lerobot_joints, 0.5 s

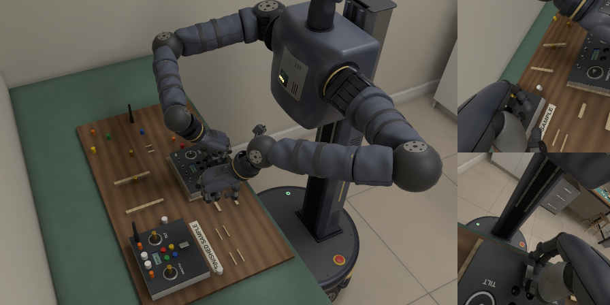R joints 81 15 -93 92 119 -88 -93, 367 4 57, -2 -3 -100, -98 19 1, 13, tips 14 32 124, 25 64 126, 6 57 124, -10 43 56, -22 42 51. L joints 131 66 -137 128 79 -40 29, 455 214 138, 0 0 -100, -81 59 0, 15, tips 17 -25 106, 17 -68 108, 6 -44 74, -10 -40 66, -21 -39 60. Torso joints 631. Base. Camera 764 894 1018, -32 -64 -69, -90 44 1
{"right_j1.pos": 81.4, "right_j2.pos": 15.3, "right_j3.pos": -93.4, "right_j4.pos": 92.2, "right_j5.pos": 119.1, "right_j6.pos": -88.1, "right_j7.pos": -93.1, "right_grip.pos": 14, "right_thumb_x.pos": 14.4, "right_thumb_y.pos": 32.0, "right_thumb_z.pos": 124.0, "right_index_x.pos": 25.1, "right_index_y.pos": 63.6, "right_index_z.pos": 126.1, "right_middle_x.pos": 6.5, "right_middle_y.pos": 57.2, "right_middle_z.pos": 124.1, "right_ring_x.pos": -9.9, "right_ring_y.pos": 42.9, "right_ring_z.pos": 55.9, "right_little_x.pos": -21.9, "right_little_y.pos": 41.9, "right_little_z.pos": 51.0, "left_j1.pos": 131.2, "left_j2.pos": 65.8, "left_j3.pos": -137.2, "left_j4.pos": 128.5, "left_j5.pos": 79.2, "left_j6.pos": -39.7, "left_j7.pos": 29.3, "left_grip.pos": 16, "left_thumb_x.pos": 16.9, "left_thumb_y.pos": -25.4, "left_thumb_z.pos": 106.3, "left_index_x.pos": 17.1, "left_index_y.pos": -68.0, "left_index_z.pos": 107.7, "left_middle_x.pos": 6.3, "left_middle_y.pos": -43.6, "left_middle_z.pos": 73.9, "left_ring_x.pos": -9.7, "left_ring_y.pos": -39.9, "left_ring_z.pos": 65.8, "left_little_x.pos": -21.2, "left_little_y.pos": -38.8, "left_little_z.pos": 59.7, "t1.pos": 631.3, "forward.pos": 0.0, "left.pos": 0.0, "turn_left.pos": 0.0}

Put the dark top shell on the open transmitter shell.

{"right_j1.pos": 79.9, "right_j2.pos": 16.0, "right_j3.pos": -94.2, "right_j4.pos": 92.4, "right_j5.pos": 117.6, "right_j6.pos": -87.4, "right_j7.pos": -94.2, "right_grip.pos": 0, "right_thumb_x.pos": 23.4, "right_thumb_y.pos": 59.0, "right_thumb_z.pos": 113.0, "right_index_x.pos": 20.1, "right_index_y.pos": 40.6, "right_index_z.pos": 116.1, "right_middle_x.pos": 5.5, "right_middle_y.pos": 55.2, "right_middle_z.pos": 123.1, "right_ring_x.pos": -10.0, "right_ring_y.pos": 43.1, "right_ring_z.pos": 55.7, "right_little_x.pos": -21.5, "right_little_y.pos": 42.0, "right_little_z.pos": 51.1, "left_j1.pos": 131.0, "left_j2.pos": 65.4, "left_j3.pos": -137.1, "left_j4.pos": 128.2, "left_j5.pos": 79.4, "left_j6.pos": -39.5, "left_j7.pos": 29.3, "left_grip.pos": 16, "left_thumb_x.pos": 17.0, "left_thumb_y.pos": -25.4, "left_thumb_z.pos": 106.3, "left_index_x.pos": 17.3, "left_index_y.pos": -67.1, "left_index_z.pos": 107.6, "left_middle_x.pos": 6.3, "left_middle_y.pos": -43.8, "left_middle_z.pos": 73.7, "left_ring_x.pos": -9.8, "left_ring_y.pos": -39.9, "left_ring_z.pos": 65.7, "left_little_x.pos": -20.9, "left_little_y.pos": -38.7, "left_little_z.pos": 59.8, "t1.pos": 631.0, "forward.pos": 0.0, "left.pos": 0.0, "turn_left.pos": 0.0}
